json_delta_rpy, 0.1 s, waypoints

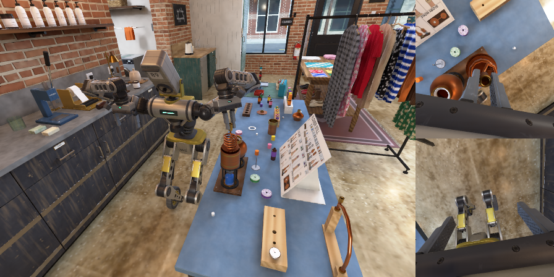R 315 -134 281, 0 0 -100, 0 -100 0, 110. L 334 421 345, 22 21 -95, 69 -72 0, 18. Base. Camera 1098 570 751, -81 -27 -51, -29 95 -4

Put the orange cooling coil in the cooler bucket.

{"right": {"position": {"x": -0.1, "y": 0.0, "z": 0.1}}, "left": {"position": {"x": -0.2, "y": 0.2, "z": -15.8}, "rotation": {"roll": -0.3, "pitch": 0.3, "yaw": -0.3}, "grip": 0.00}, "base": {"forward": -0.2, "left": 0.0, "turn_left": 0.0}}
